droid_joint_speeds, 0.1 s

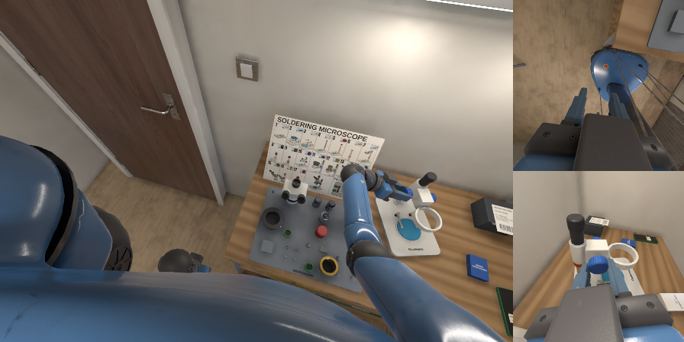R joints -6 25 52 -70 -81 85, 599 -372 189, 16 -92 -36, -93 -27 25, 34. L joints 9 -52 136 0 -80 -9, 137 223 148, 5 0 -100, 0 -100 0, 42. Torso joints 831. Base. Camera 95 21 942, 49 15 -86, 30 -95 0

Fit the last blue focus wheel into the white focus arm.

[0.06, 0.04, -0.19, -0.04, 0.11, 0.13, 0.72, 0.03, 0.00, 0.00, 0.00, 0.00, -0.03, 0.55, 0.000, 0.000, 0.000, 0.00]
